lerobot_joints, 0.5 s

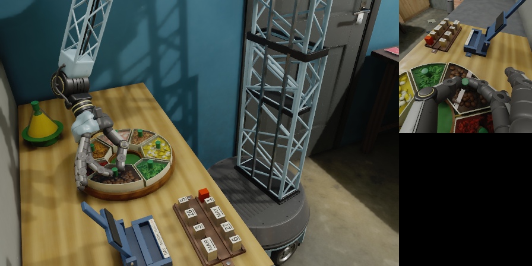R joints -5 90 -14 70 -98 -65 112, 749 165 903, -5 76 -64, 100 7 1, 11, tips 0 -19 175, 30 95 176, 0 15 178, -30 94 177. Torso joints 892. Camera 983 915 1525, -48 -68 -56, -82 58 0
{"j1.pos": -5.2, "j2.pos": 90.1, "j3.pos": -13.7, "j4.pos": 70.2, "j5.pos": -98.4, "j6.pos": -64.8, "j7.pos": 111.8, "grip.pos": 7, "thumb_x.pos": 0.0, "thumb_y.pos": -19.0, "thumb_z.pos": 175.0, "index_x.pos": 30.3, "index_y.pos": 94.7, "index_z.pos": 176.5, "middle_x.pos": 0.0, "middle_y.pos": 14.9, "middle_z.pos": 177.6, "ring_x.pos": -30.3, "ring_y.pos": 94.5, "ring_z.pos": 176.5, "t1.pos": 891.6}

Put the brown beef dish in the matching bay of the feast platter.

{"j1.pos": -5.1, "j2.pos": 90.9, "j3.pos": -13.7, "j4.pos": 69.4, "j5.pos": -98.2, "j6.pos": -64.6, "j7.pos": 111.8, "grip.pos": 0, "thumb_x.pos": 0.0, "thumb_y.pos": -4.1, "thumb_z.pos": 168.5, "index_x.pos": 30.3, "index_y.pos": 94.4, "index_z.pos": 176.6, "middle_x.pos": 0.0, "middle_y.pos": -9.1, "middle_z.pos": 166.0, "ring_x.pos": -30.3, "ring_y.pos": 94.4, "ring_z.pos": 176.6, "t1.pos": 891.6}
